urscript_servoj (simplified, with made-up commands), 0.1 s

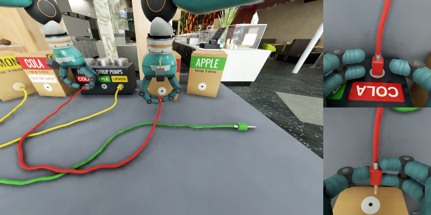R joints 103 34 -82 91 78 -79 -15, 504 7 784, 10 1 -99, -9 100 0, 9, tips 0 -15 130, 12 11 130, -12 10 131. L joints 102 68 -92 83 93 -62 -54, 603 304 790, 14 -1 -99, 1 100 -1, 29, tips 0 24 129, 12 -23 131, -12 -22 131. Torso joints 408. Base. Head 0 32. Camera 189 0 958, 85 0 -53, 0 -100 0
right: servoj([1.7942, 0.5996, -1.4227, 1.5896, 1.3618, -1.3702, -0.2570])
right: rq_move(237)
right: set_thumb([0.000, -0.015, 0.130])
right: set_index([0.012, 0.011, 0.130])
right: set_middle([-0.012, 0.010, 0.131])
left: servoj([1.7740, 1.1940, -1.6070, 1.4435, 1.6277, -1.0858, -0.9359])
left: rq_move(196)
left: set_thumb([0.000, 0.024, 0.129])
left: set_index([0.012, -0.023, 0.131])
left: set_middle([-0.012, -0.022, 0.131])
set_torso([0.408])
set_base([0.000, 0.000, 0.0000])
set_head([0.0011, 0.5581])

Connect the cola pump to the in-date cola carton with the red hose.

right: servoj([1.7972, 0.6014, -1.4198, 1.5908, 1.3654, -1.3736, -0.2582])
right: rq_move(255)
right: set_thumb([0.000, 0.003, 0.117])
right: set_index([0.012, -0.006, 0.118])
right: set_middle([-0.012, -0.004, 0.123])
left: servoj([1.8208, 1.2715, -1.5739, 1.5734, 1.6088, -1.1100, -0.8837])
left: rq_move(190)
left: set_thumb([0.000, 0.025, 0.130])
left: set_index([0.012, -0.024, 0.131])
left: set_middle([-0.012, -0.024, 0.131])
